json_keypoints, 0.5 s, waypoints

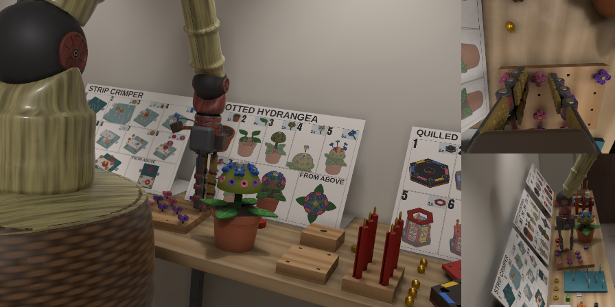R 540 241 52, -1 -1 -100, -87 -50 1, 33. Base. Camera -255 -707 412, 67 72 -19, 74 -66 8
{"arm": {"points": [540.9, 241.3, 171.8, 563.0, 253.9, 51.5, 516.6, 227.3, 52.1]}, "base": [0.0, 0.0, 0.000]}

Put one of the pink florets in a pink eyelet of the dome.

{"arm": {"points": [540.4, 240.8, 169.0, 557.1, 251.4, 48.8, 521.2, 230.8, 49.1]}}
